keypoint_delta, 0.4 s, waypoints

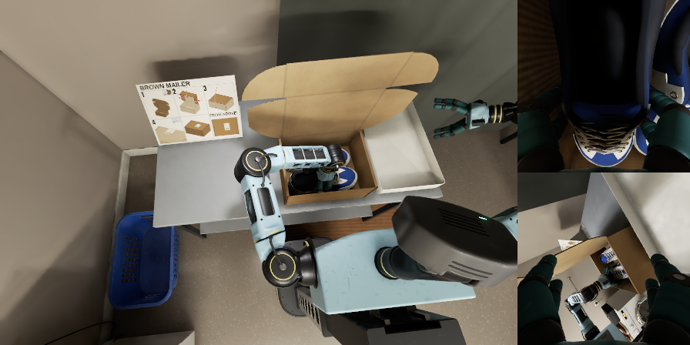R 637 768 507, -81 53 24, 38 80 -47, 112, tips 19 -66 131, 19 66 131, -19 66 131, -19 -66 131. L 233 972 353, -1 100 0, -10 0 100, 74, tips 19 44 131, 19 -46 131, -19 -48 131, -19 46 131. Base. Camera 1060, -3 93 37, 100 3 0

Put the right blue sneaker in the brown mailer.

R500500500500500500499500500t500500500i500501500m500500500r500500500 L499518499503499486500500515t500477497i500536494m500538494r500463494 B500500500
